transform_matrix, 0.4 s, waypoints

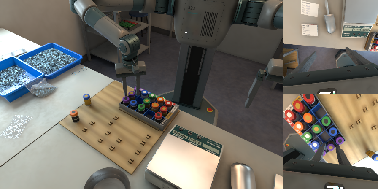R 529 -226 69, 0 0 -100, 52 -85 0, 46. L 608 310 237, 0 0 -100, 0 -100 0, 128. Base. Camera 1166 76 689, -69 -27 -67, -36 93 0
right matrix: 0.853 0.521 -0.003 0.529 0.521 -0.853 -0.001 -0.226 -0.003 0.000 -1.000 0.069; gripper: 0.046
left matrix: 1.000 0.001 -0.003 0.608 0.001 -1.000 -0.001 0.310 -0.003 0.001 -1.000 0.237; gripper: 0.128
base: 0.000 0.000 0.000

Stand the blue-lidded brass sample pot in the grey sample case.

right matrix: 0.854 0.521 0.000 0.558 0.521 -0.854 -0.001 -0.286 -0.001 0.000 -1.000 0.123
left matrix: 1.000 0.000 -0.002 0.608 0.000 -1.000 -0.001 0.310 -0.002 0.001 -1.000 0.237
